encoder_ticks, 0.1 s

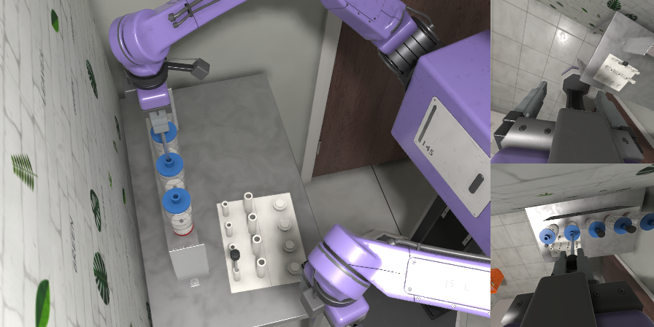R joints 140 25 31 62 -3 -109 59, 594 -298 1208, 0 0 -100, -19 -98 0, 20. L joints 147 26 46 93 -11 -97 72, 495 143 1183, 0 0 -100, 0 -100 0, 94. Torso joints 793. Base. Camera 719 317 2020, -24 -48 -85, -90 44 0
3641,2333,2406,2756,2018,812,2714,20,3720,2345,2569,3108,1918,943,2867,94,793,0,0,2048

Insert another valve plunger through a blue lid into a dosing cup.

3634,2339,2413,2761,2004,820,2714,17,3718,2344,2569,3107,1917,944,2867,94,794,0,0,2048
